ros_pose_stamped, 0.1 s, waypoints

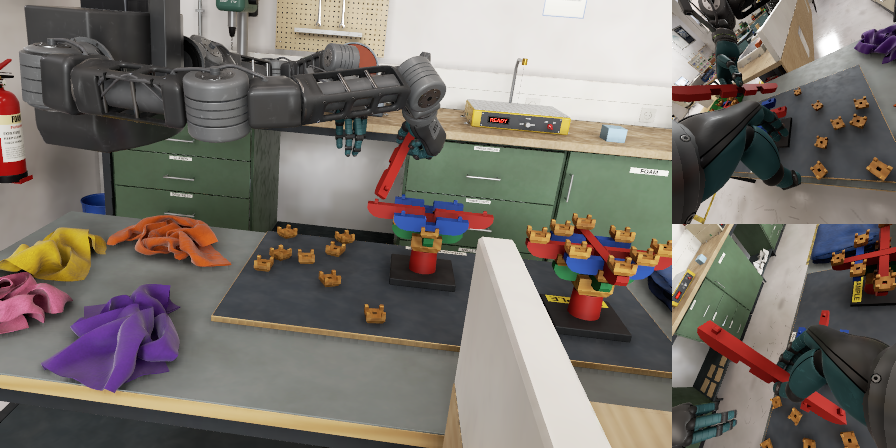R 608 103 302, -60 63 -49, 78 34 -53, 16, tips 15 30 124, 24 61 125, 6 61 125, -10 42 56. L 440 238 249, 1 0 -100, -60 80 0, 60, tips 15 -9 125, 24 -84 126, 6 -85 125, -10 -40 66. Base. Camera 783 -1106 549, -24 91 -34, 96 28 7
right_pose: {position: {x: 0.6078, y: 0.1034, z: 0.3023}, orientation: {x: -0.575, y: -0.646, z: -0.038, w: 0.501}}
right_gripper: {position: 0.0156}
right_thumb: {thumb_x: 0.0146, thumb_y: 0.0300, thumb_z: 0.1239}
right_index: {index_x: 0.0236, index_y: 0.0607, index_z: 0.1252}
right_middle: {middle_x: 0.0061, middle_y: 0.0606, middle_z: 0.1251}
right_ring: {ring_x: -0.0097, ring_y: 0.0422, ring_z: 0.0561}
left_pose: {position: {x: 0.4401, y: 0.2381, z: 0.2487}, orientation: {x: -0.318, y: 0.948, z: 0.001, w: 0.003}}
left_gripper: {position: 0.0603}
left_thumb: {thumb_x: 0.0153, thumb_y: -0.0093, thumb_z: 0.1246}
left_index: {index_x: 0.0239, index_y: -0.0844, index_z: 0.1258}
left_middle: {middle_x: 0.0060, middle_y: -0.0848, middle_z: 0.1254}
left_ring: {ring_x: -0.0098, ring_y: -0.0400, ring_z: 0.0656}
base: {forward: 0.0000, left: 0.0000, turn_left: 0.000}

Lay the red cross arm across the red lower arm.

right_pose: {position: {x: 0.6351, y: 0.1036, z: 0.2919}, orientation: {x: -0.605, y: -0.693, z: -0.033, w: 0.390}}
right_gripper: {position: 0.0006}
right_thumb: {thumb_x: 0.0158, thumb_y: 0.0404, thumb_z: 0.1212}
right_index: {index_x: 0.0226, index_y: 0.0549, index_z: 0.1233}
right_middle: {middle_x: 0.0059, middle_y: 0.0558, middle_z: 0.1231}
right_ring: {ring_x: -0.0097, ring_y: 0.0422, ring_z: 0.0560}
left_pose: {position: {x: 0.4397, y: 0.2389, z: 0.2485}, orientation: {x: -0.318, y: 0.948, z: 0.002, w: 0.004}}
left_gripper: {position: 0.0611}
left_thumb: {thumb_x: 0.0154, thumb_y: -0.0094, thumb_z: 0.1246}
left_index: {index_x: 0.0238, index_y: -0.0853, index_z: 0.1257}
left_ring: {ring_x: -0.0098, ring_y: -0.0399, ring_z: 0.0653}
